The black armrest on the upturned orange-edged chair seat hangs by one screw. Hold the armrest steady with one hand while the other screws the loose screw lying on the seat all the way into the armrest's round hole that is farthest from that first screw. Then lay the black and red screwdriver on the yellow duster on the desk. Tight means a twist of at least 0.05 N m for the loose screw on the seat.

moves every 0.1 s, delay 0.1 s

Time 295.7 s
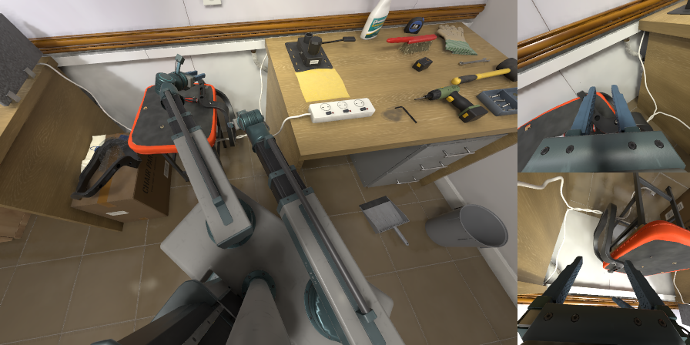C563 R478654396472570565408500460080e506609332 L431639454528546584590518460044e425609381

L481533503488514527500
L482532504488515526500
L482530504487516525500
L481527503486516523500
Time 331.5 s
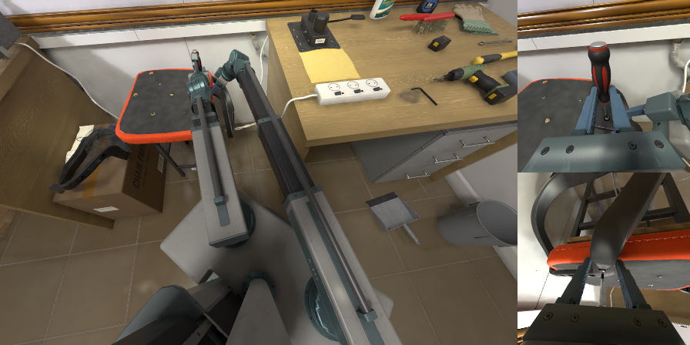C563 R441656447436574521472503404047e490609410 L435628450480530593598500521021e454609367

L500498500
L500498501500500500500
L500499501499500500500
L501500500
L501500500
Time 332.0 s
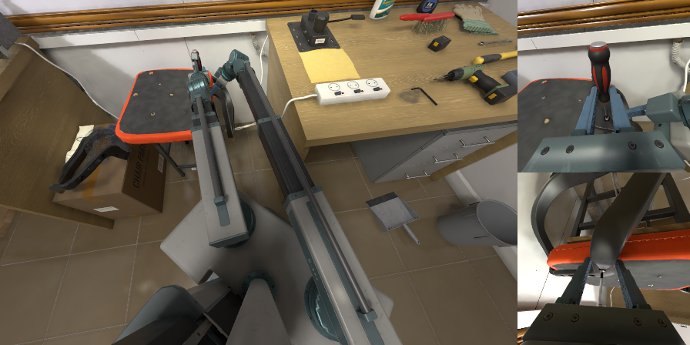C563 R441656447436574521472503404047e490609410 L435629451480531593598500521021e454609368

L500500500499501500500
L500499500499502500500
L500499500499504500500
L500500500499506499500
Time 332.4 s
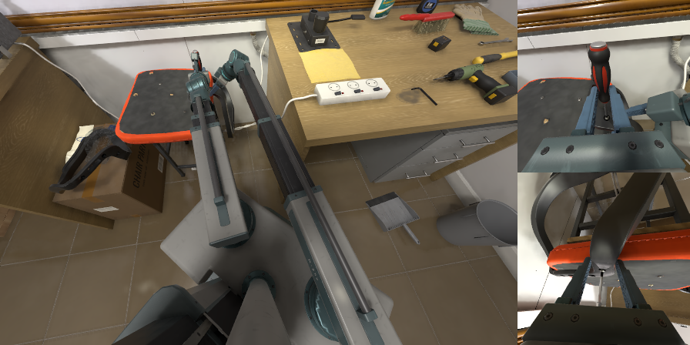C563 R441656447436574521472503404047e490609410 L435630451482532593598500519021e454609369

L500499500500507499500
L501499500500505500500
hold
hold
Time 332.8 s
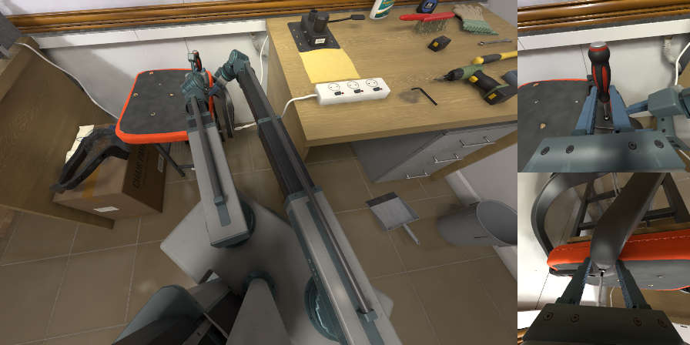C563 R441656447436574521472503404047e490609410 L435630451489532594599499512021e449609368

L501499499499505500500
L501500499499510500500
L501500499499517500500
L502500499499522501500
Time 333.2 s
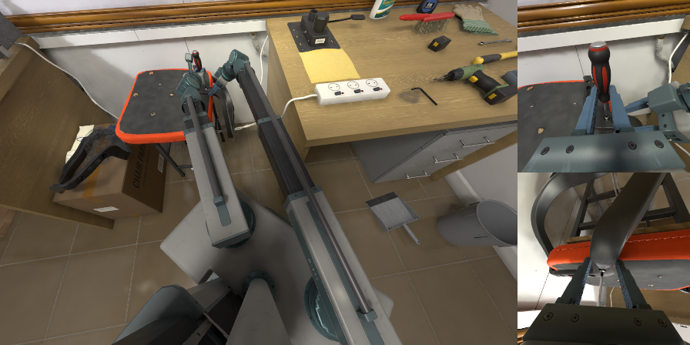C563 R441656447436574521472503404047e490609410 L435630451499532595600499502021e446609368

L502500500499526501500
L503499500500529501500
L503499499500531501500
L502499499500531501500
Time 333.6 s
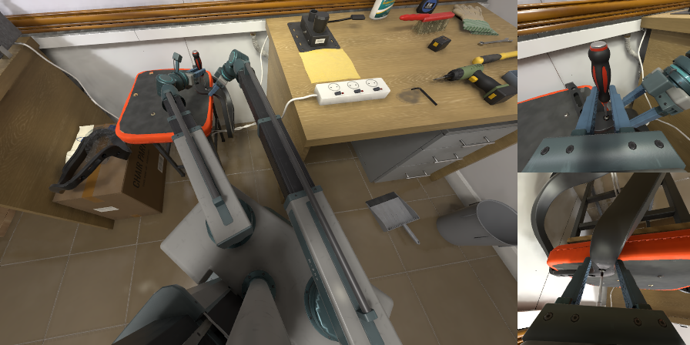C563 R441656447436574521472503404047e490609410 L436630451541532586590500457021e423609376

L502499498500531501500
L502498498500531501500
L501498498500531500500
L501498498500531500500
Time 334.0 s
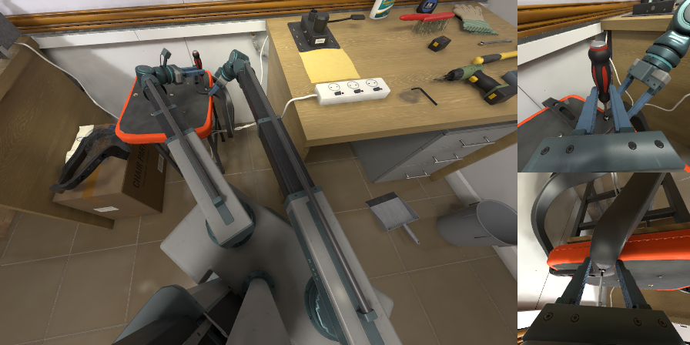C563 R441656447436574521472503404047e490609410 L437630451570532563567500426021e408609387

L501498498500531501500
L501498498500530501500
L500498498500526501500
L500498498501522501500
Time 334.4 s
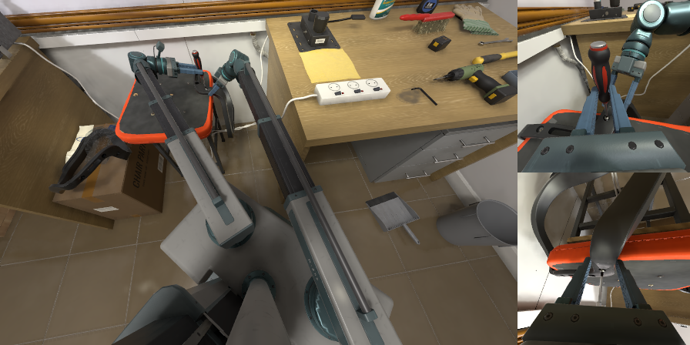C563 R441656447436574521472503404047e490609410 L437630450591532526528499404021e394609409

L500498498501513501500
L500497499501504500500
L498494499501499499500
L497492500501496498500
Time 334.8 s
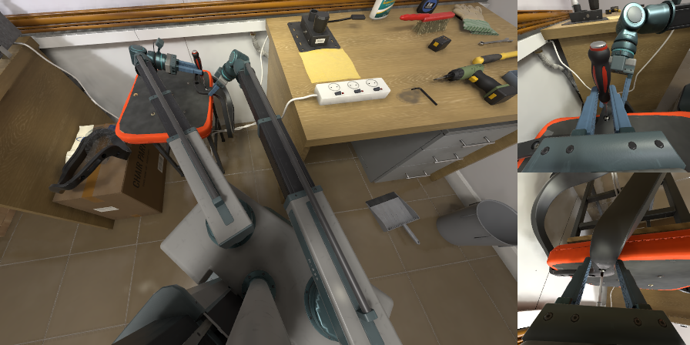C563 R441656447436574521472503404047e490609410 L437630449594531512512500401021e391609420

L499493500500483498500
L500495500500469499500
L500496500500458500500
L500497501500451500500
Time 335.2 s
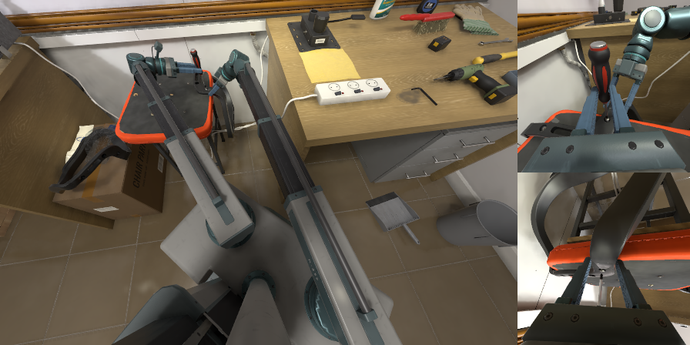C563 R441656447436574521472503404047e490609410 L436628450582529549551500414021e398609398

L500498500500449500500
L499498500500449500500
L498498500499451500500
L498499499499454500500
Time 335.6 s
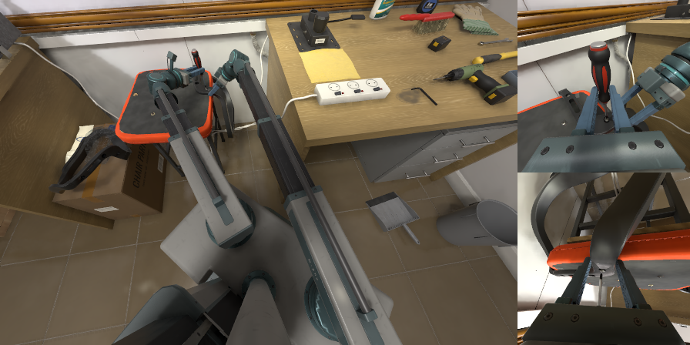C563 R441656447436574521472503404047e490609410 L436628451536530588593499462021e421609376

L498498498500464500500
L499496498501474501500
L499497499501481501500
L500498500500486500500
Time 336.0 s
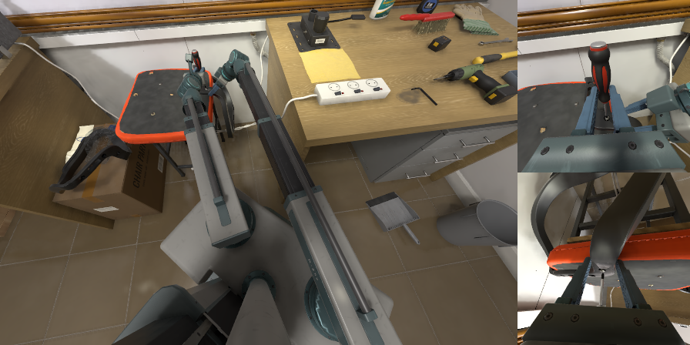C563 R441656447436574521472503404047e490609410 L435628450488530595599500512021e450609367

L500499500500490499500
L501499500500495500500
hold
L500498499500500500500
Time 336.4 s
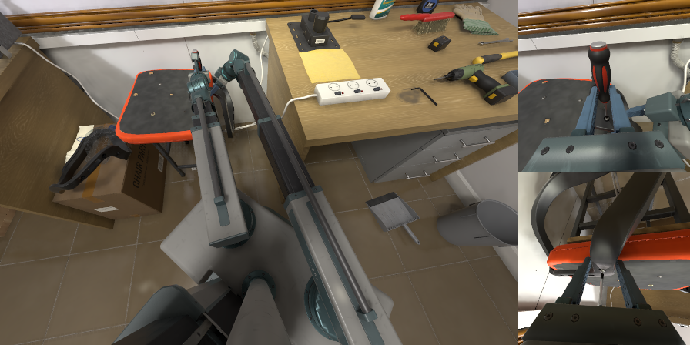C563 R441656447436574521472503404047e490609410 L435628451480530593598500521021e454609368

hold
hold
L500498500
L500499500
L500499500499500500500
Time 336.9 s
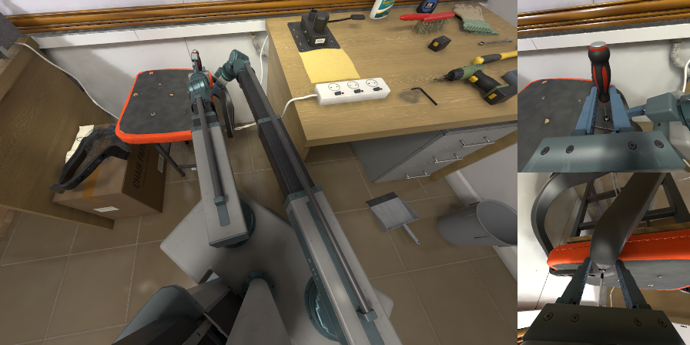C563 R441656447436574521472503404047e490609410 L435628451480530593598500521021e454609368

L500500500
hold
L500499500499501500500
L500500500499502500500
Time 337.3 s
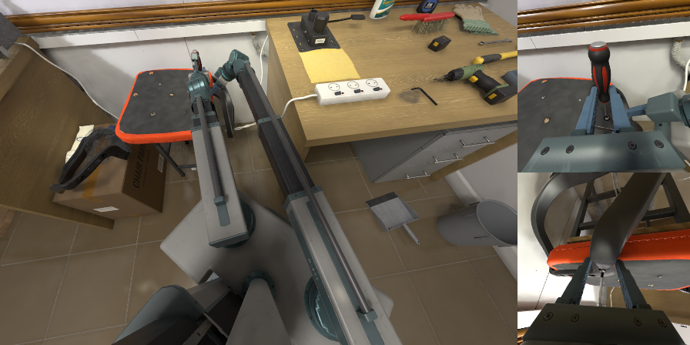C563 R441656447436574521472503404047e490609410 L435629451480531593598500521021e454609368

L500500500499503500500
L500500500499506500500
L501499500499508500500
L501498500500506500500
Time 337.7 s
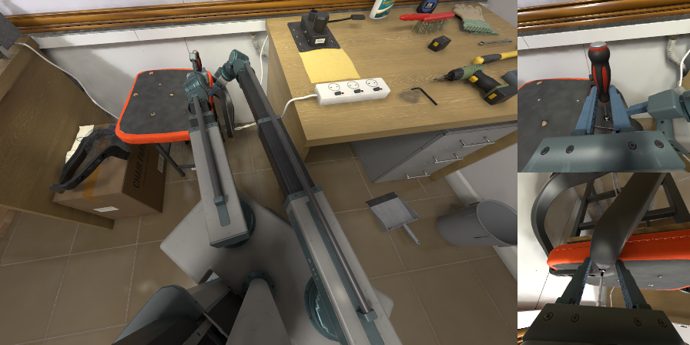C563 R441656447436574521472503404047e489609410 L435630451487532594599499514021e451609369

hold
hold
hold
L500499499499504500500
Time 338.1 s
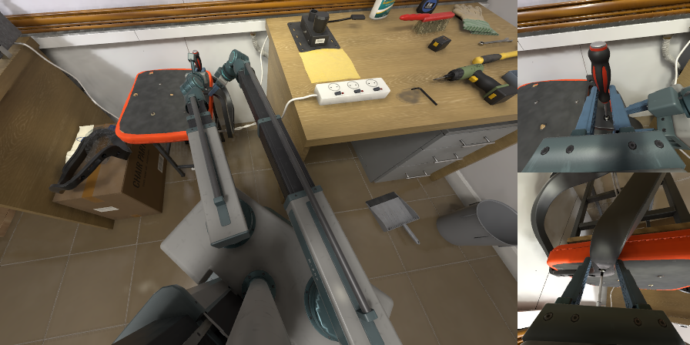C563 R441656447436574521472503404047e490609410 L435630451490532594599500511021e449609368

L501500499499509500500
L501500499499516500500
L502500499499522501500
L502500500499527501500
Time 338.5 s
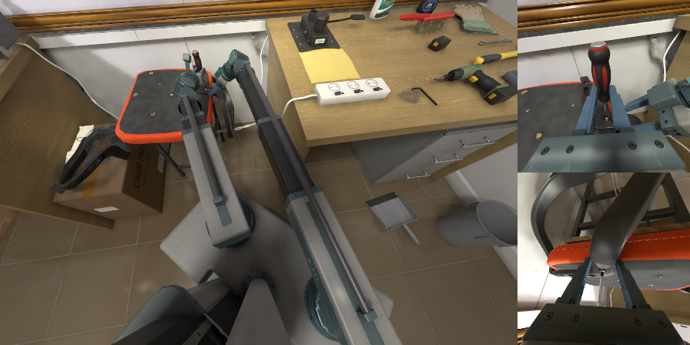C563 R441656447436574521472503404047e489609410 L435630451506532594600499494021e443609369

L502499499499530501500
L502499499500531501500
L502499499500531501500
L502499499500531501500
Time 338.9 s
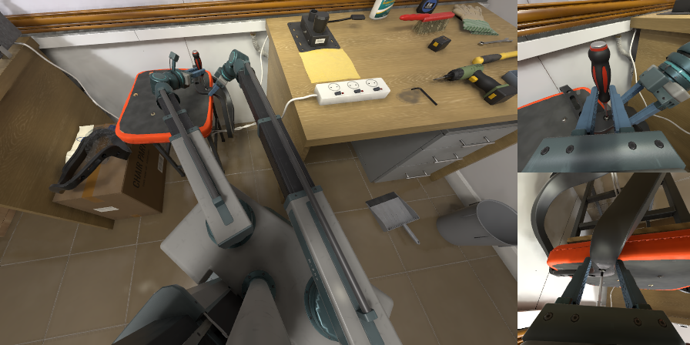C563 R441656447436574521472503404047e490609410 L436630451545532583588499452021e423609376

L502498498500531501500
L502498498500531501500
L501498498500531501500
L501498498500531501500
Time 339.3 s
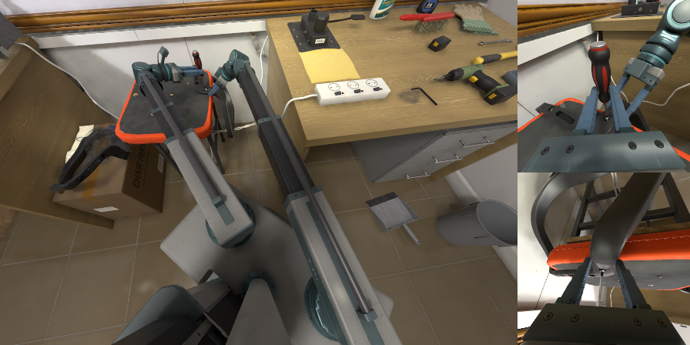C563 R441656447436574521472503404047e490609410 L437630450577532554558500418021e404609392

L501498498500530501500
L501498498500527501500
L500498498500522501500
L500498499501513501500
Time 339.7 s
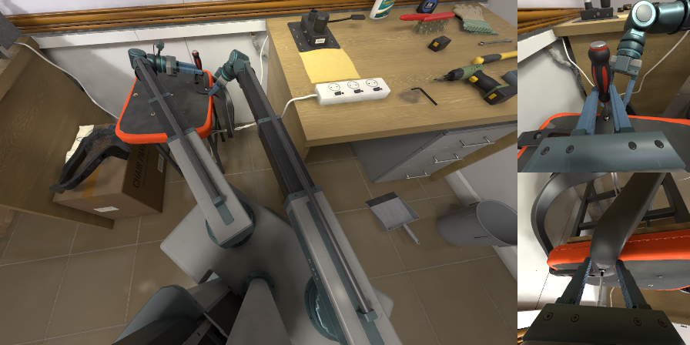C563 R441656447436574521472503404047e490609410 L437630450593532518520500402021e393609414

L500497499501504500500
L499494499501499499500
L498492499501496498500
L498493500500483498500
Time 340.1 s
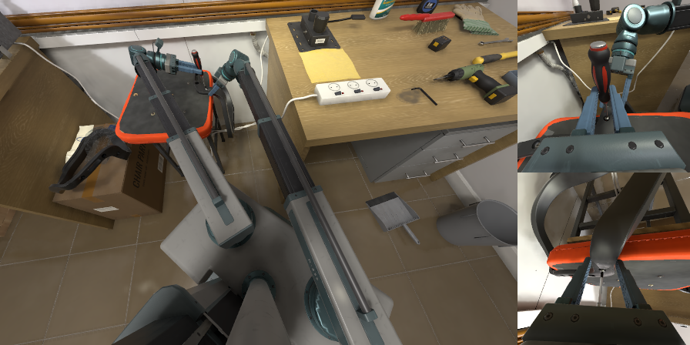C563 R441656447436574521472503404047e490609410 L437629449594531513514500401021e391609420

L499494501500469499500
L500496500500457500500
L500497501500451500500
L500497500500449500500
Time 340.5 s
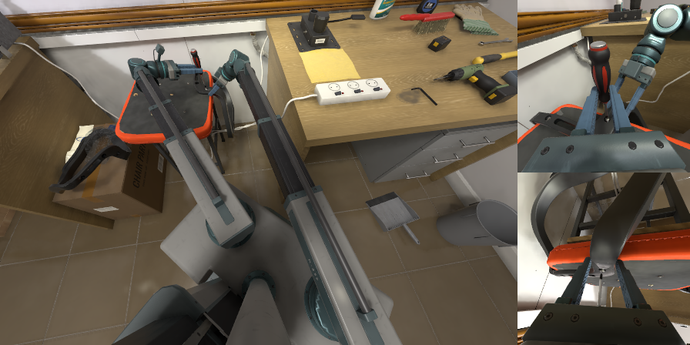C563 R441656447436574521472503404047e490609410 L436628450577529556559500419021e398609399

L499498500500450500500
L498498500500451500500
L497499499500454500500
L498497498500463500500
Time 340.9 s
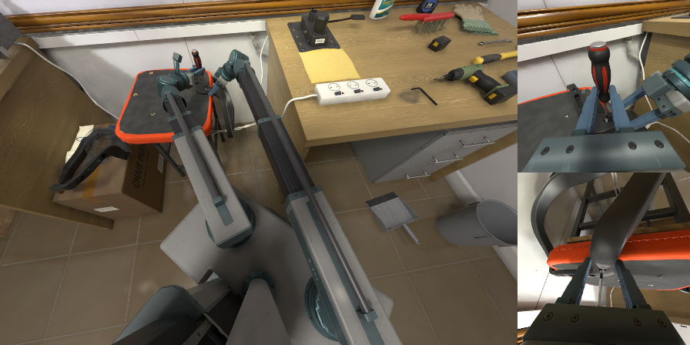C563 R441656447436574521472503404047e490609410 L436629451521530593598499478021e429609371

L499496498501474501500
L499497499500482501500
L500498500500486500500
L500499500500490499500
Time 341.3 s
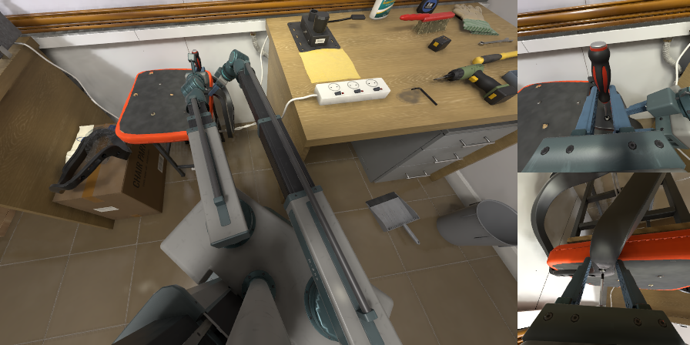C563 R441656447436574521472503404047e490609410 L435628450486530594599500515021e450609367

hold
L500498499
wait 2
L500499500499500500500
L500500501
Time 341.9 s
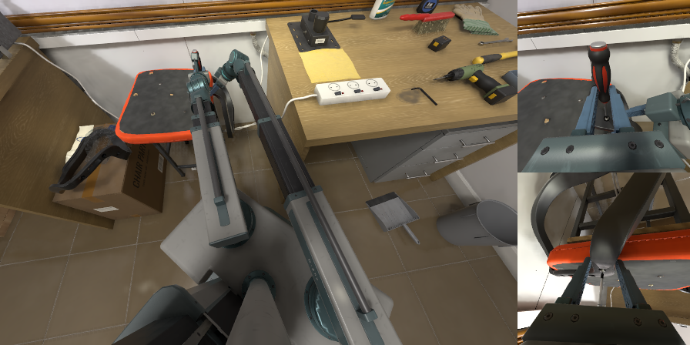C563 R441656447436574521472503404047e490609410 L435628450480530593598499521021e454609368

L500500501499500500500
L500500500
L500499500499502500500
L500499500499504500500
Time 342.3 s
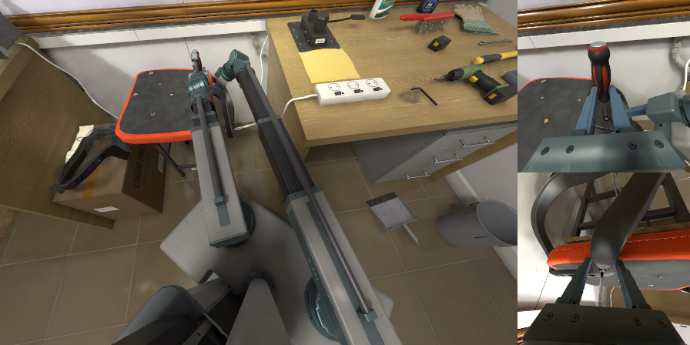C563 R441656447436574521472503404047e490609410 L435629451480531593598499521021e454609369

L500500500499506500500
L500499500499507500500
L501498499500505500500
hold
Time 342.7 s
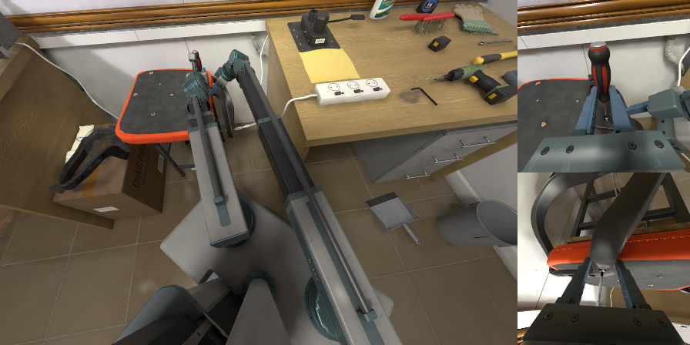C563 R441656447436574521472503404047e489609410 L435630451488532594599499513021e450609369

hold
hold
L500499500499505500500
L501500500499510500500
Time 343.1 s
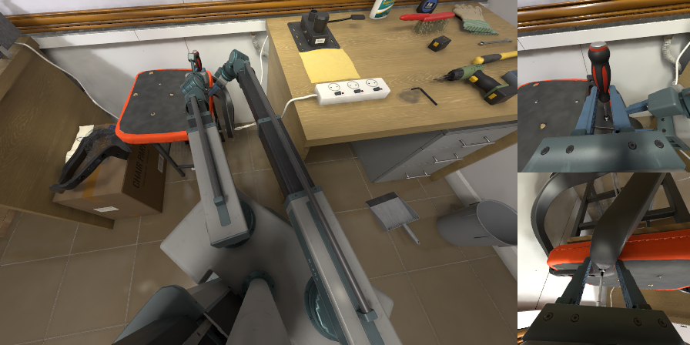C563 R441656447436574521472503404047e490609410 L435630451490532594599500511021e449609368

L501500500499517500500
L502500500499522501500
L502500500499527501500
L503500499500530501500
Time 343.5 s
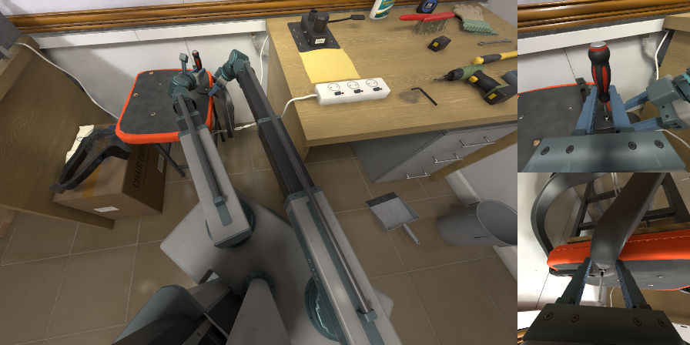C563 R441656447436574521472503404047e489609410 L435630451516533593599499484021e438609370

L502499499500531501500
L502499499500531501500
L502499499500531501500
L502499498500531501500
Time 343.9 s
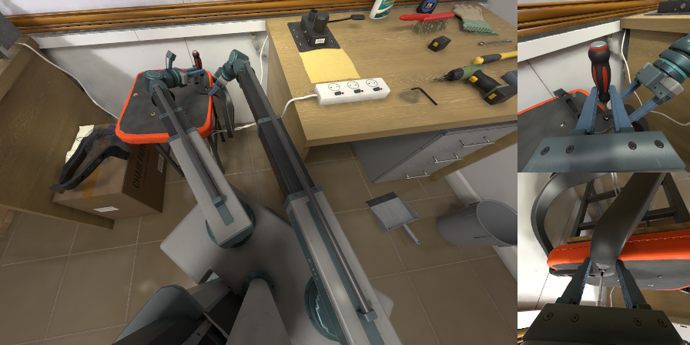C563 R441656447436574521472503404047e490609410 L436630451555532577582499442021e418609379

L502499498500530501500
L501499498501530501500
L501498498501531501500
L501498498500531501500
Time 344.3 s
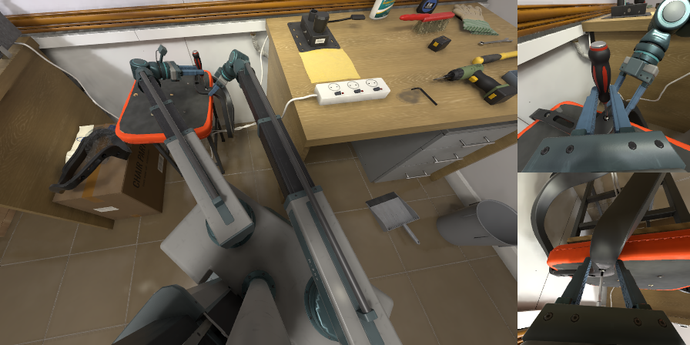C563 R441656447436574521472503404047e490609410 L437630450583532546548500413021e400609398

L501498498500527501500
L500498498501522501500
L500498498501513501500
L499497499500505500500
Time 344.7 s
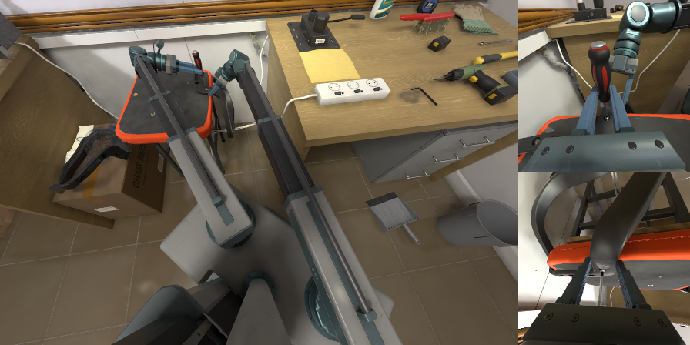C563 R441656447436574521472503404047e490609410 L437630450594532512513500401021e391609420

L498494499501500499500
L498492499501496498500
L499493500501483498500
L500494500500469499500
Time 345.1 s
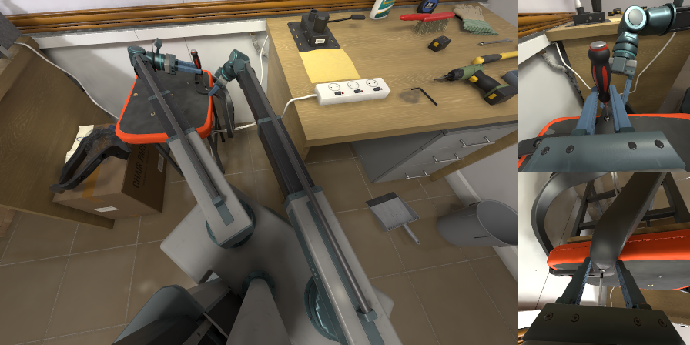C563 R441656447436574521472503404047e490609410 L436629450594530517518500402021e391609419

L500496500500458500500
L499497501500451500500
L499498501500449500500
L499498501499449500500
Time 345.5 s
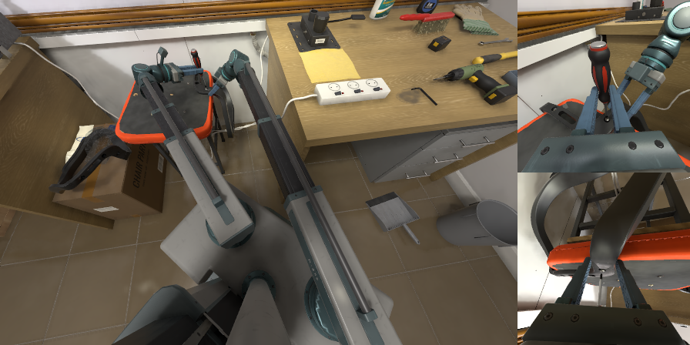C563 R441656447436574521472503404047e490609410 L436628450566529569573500431021e405609390

L498498500500451500500
L498498499500454500500
L498498498500464500500
L499497499501475501500
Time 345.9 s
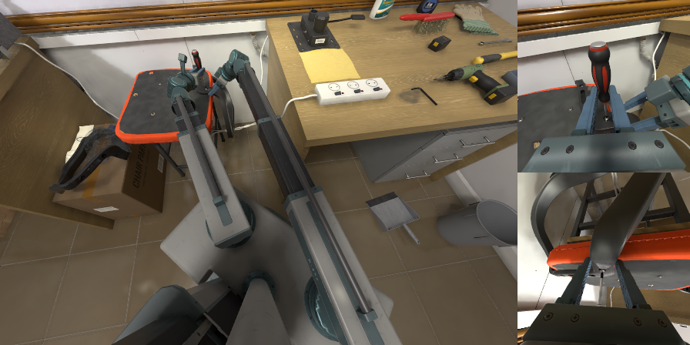C563 R441656447436574521472503404047e490609410 L435629450507530595600499493021e437609369

L499497500500481501500
L500498500500485500500
L500498500500490499500
hold
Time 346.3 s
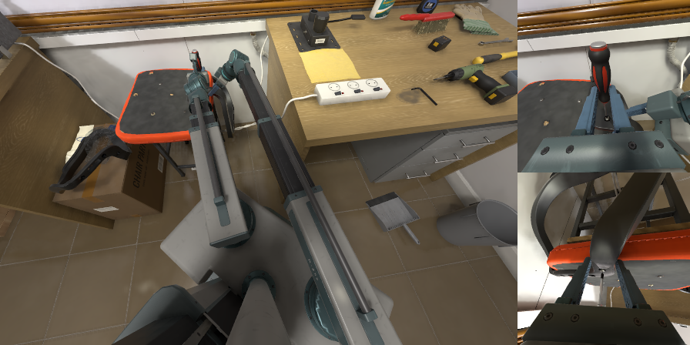C563 R441656447436574521472503404047e490609410 L435628451482530594598500519021e452609368

hold
hold
L501499500499500500500
L501500500
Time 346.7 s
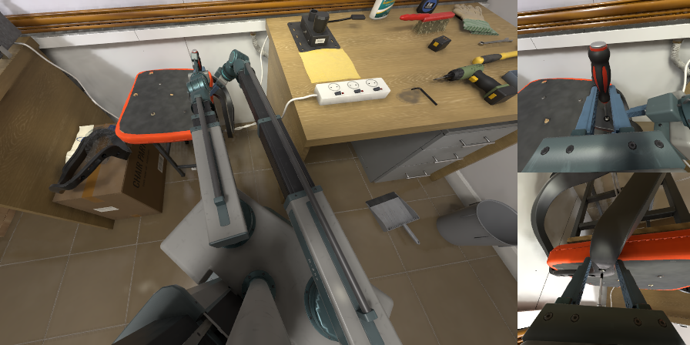C563 R441656447436574521472503404047e490609410 L435629451480530593598499521021e454609368

L501500500499500500500
L500500500499501500500
L500500500499502500500
L500500500499503500500
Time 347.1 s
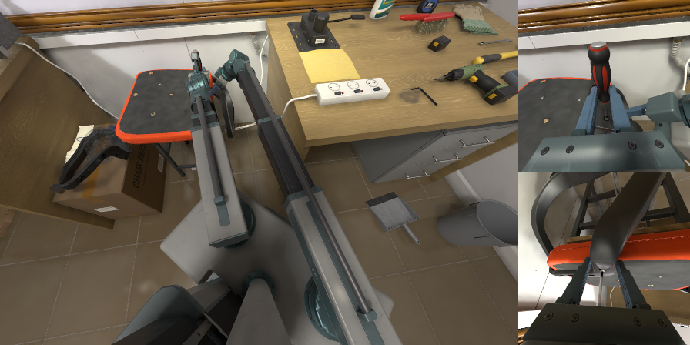C563 R441656447436574521472503404047e490609410 L435629451481532593598499520021e454609369

L501499500499506500500
L501499500499508500500
hold
L501499499500502500500
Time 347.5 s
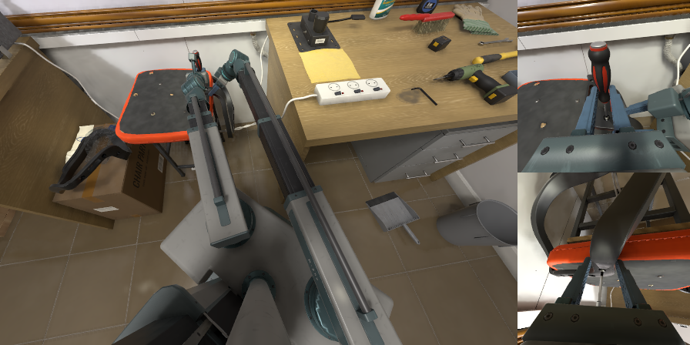C563 R441656447436574521472503404047e490609410 L435630451489532594599500512021e450609369

hold
hold
L500499500499505500500
L501500500499510500500
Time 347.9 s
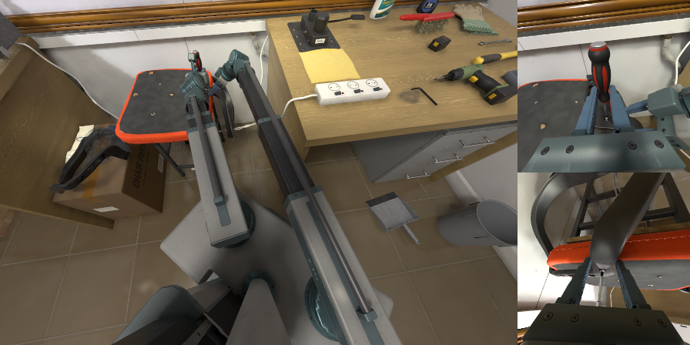C563 R441656447436574521472503404047e489609410 L435630451492532594600500509021e448609368

L501500500499516500500
L502500500499522500500
L502500500499527500500
L502499499500530501500
